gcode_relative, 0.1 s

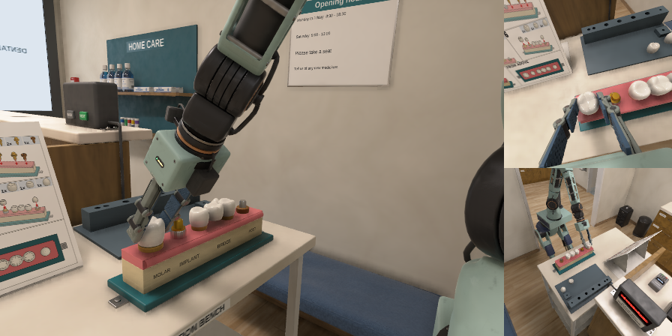R 514 -30 115, 58 -7 -81, -12 -99 0, 43. Camera 130 314 315, 49 -85 -20, -86 -50 4

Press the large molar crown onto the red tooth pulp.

G91 G1 X-0.3 Y0.2 Z-1.8 A0.0 B0.0 C0.0 S32.9
